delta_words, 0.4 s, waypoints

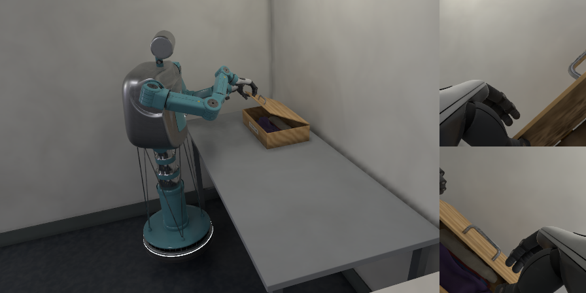R 117 677 2003, 27 96 8, 92 -28 27, 30, tips 15 24 125, 21 69 125, 4 69 126. L 140 736 2251, 75 63 20, -61 78 -16, 33, tips 15 -23 124, 21 -71 125, 4 -71 125. Base. Camera 963, -4 44 90, 100 8 0

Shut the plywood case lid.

R right 21 down 11 away 39 tipright 1 open 1t500500500i500500500m500500500 L left 11 down 26 near 2 tipright 1 close 3t500498500i500500500m500500500 B500500500
